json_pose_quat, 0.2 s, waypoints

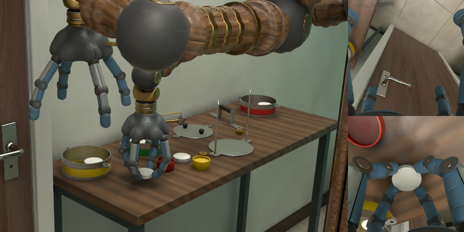R 515 176 32, -1 0 -100, -26 97 0, 46, tips 0 -31 178, 33 0 178, 0 34 179, -33 0 178. L 414 502 322, 0 0 -100, -96 29 0, 195, tips 0 110 179, 110 0 179, 0 -110 179, -110 0 179. Camera -506 1327 711, 59 -74 -32, -77 -63 4
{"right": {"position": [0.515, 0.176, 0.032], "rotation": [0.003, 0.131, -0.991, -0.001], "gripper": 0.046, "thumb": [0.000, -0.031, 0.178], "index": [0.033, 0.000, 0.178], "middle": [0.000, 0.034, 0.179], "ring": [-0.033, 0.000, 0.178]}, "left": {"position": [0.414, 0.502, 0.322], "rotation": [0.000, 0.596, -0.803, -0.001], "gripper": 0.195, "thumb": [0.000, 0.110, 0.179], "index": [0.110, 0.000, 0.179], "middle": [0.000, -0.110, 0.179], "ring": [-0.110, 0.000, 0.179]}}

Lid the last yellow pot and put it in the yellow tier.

{"right": {"position": [0.506, 0.148, 0.066], "rotation": [0.003, 0.131, -0.991, 0.000], "gripper": 0.031, "thumb": [0.000, -0.003, 0.162], "index": [-0.007, 0.000, 0.153], "middle": [0.000, -0.007, 0.153], "ring": [0.006, 0.000, 0.154]}, "left": {"position": [0.414, 0.501, 0.322]}}
